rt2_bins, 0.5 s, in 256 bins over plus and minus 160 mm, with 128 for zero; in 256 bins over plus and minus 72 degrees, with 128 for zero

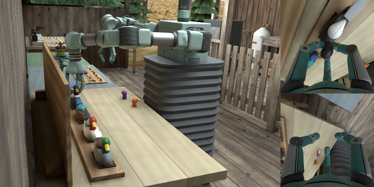R 340 -361 183, 0 0 -100, -99 13 0, 47, tips 0 -31 147, 27 16 147, -27 16 147. L 612 31 109, -1 0 -100, -40 -92 1, 17, tips 0 17 146, 14 -8 146, -14 -8 146. Base. Camera 831 1421 507, -36 -89 -28, -93 36 4

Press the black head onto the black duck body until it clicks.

0 128 128 128 128 128 128 170 128 128 128 128 128 128 128 128 128 127 128 128 128 128 128 251 128 128 128 128 128 128 128 128 128 128 128 128
